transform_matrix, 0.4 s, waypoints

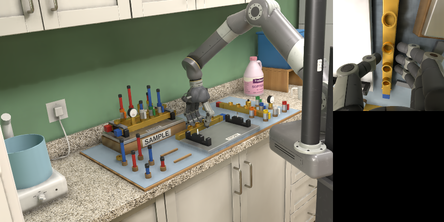R 575 266 923, -10 -5 -99, 89 45 -11, 33, tips 0 -29 176, 30 27 178, 0 27 178, -30 27 178. Camera -887 789 1502, 92 -23 -31, -27 -96 -9
matrix: -0.454 0.886 -0.096 0.575 0.891 0.452 -0.050 0.266 -0.001 -0.108 -0.994 0.923; gripper: 0.033; thumb: 0.000 -0.029 0.176; index: 0.030 0.027 0.178; middle: 0.000 0.027 0.178; ring: -0.030 0.027 0.178

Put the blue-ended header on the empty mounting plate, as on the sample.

matrix: -0.455 0.885 -0.093 0.575 0.890 0.453 -0.048 0.267 -0.001 -0.105 -0.994 0.919; gripper: 0.023; thumb: 0.000 -0.021 0.176; index: 0.030 0.019 0.178; middle: 0.000 0.019 0.178; ring: -0.030 0.019 0.178
